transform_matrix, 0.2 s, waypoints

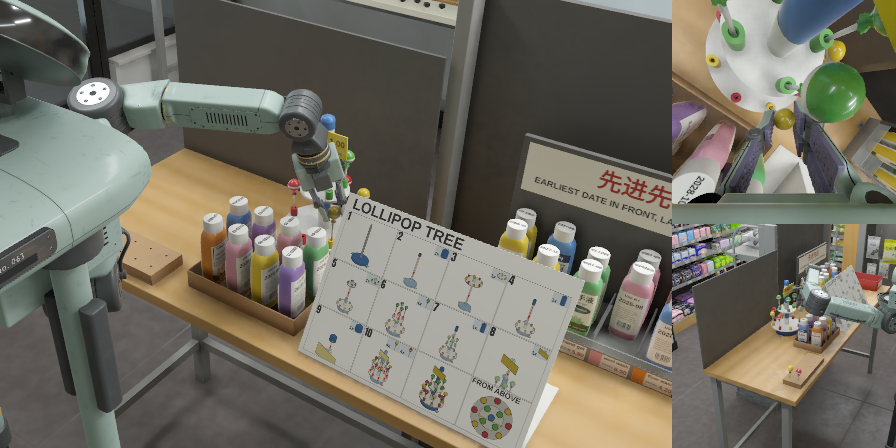R 732 -152 141, 33 -13 -94, 58 -75 30, 24. Base. Camera -383 -745 946, 74 39 -55, 49 -87 4
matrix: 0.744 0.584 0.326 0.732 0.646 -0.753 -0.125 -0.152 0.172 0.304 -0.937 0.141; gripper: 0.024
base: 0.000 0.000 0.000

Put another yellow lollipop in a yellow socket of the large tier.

matrix: 0.744 0.583 0.327 0.732 0.646 -0.753 -0.126 -0.152 0.173 0.305 -0.936 0.132; gripper: 0.014
